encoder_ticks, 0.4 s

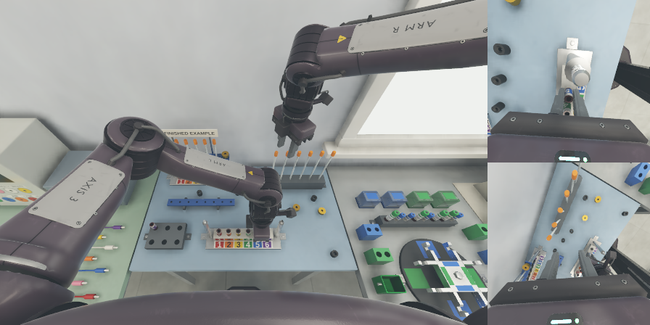R joints 127 21 -131 96 -61 31 -139, 515 -126 1162, 0 1 -100, -86 -50 0, 38. L joints 81 -2 -118 88 -62 -9 -90, 356 -52 906, 0 0 -100, -100 0 0, 15. Torso joints 885. Base. Head 0 52. Camera 132 -1 1588, 61 0 -79, 0 -100 0
3490,2290,562,3143,1359,2399,462,38,2964,2029,704,3052,1341,1949,1024,15,885,0,0,2048,2048,2639

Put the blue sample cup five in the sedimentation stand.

3490,2290,562,3142,1359,2399,462,38,2963,2027,702,3048,1342,1950,1023,29,885,0,0,2048,2048,2639
